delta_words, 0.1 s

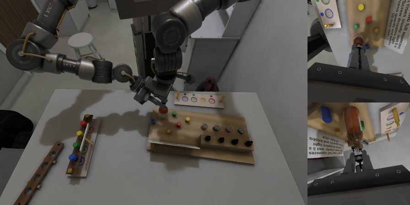R 35 528 339, 79 52 -33, 39 0 92, 20. L 37 494 338, 0 100 0, -40 0 -92, 4. Base. Camera 666, -1 84 54, 100 1 0

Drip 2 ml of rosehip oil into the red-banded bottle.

R right 1 down 1 near 1 tipaway 0 close 20 L left 1 tipaway 0 open 20 B500500500
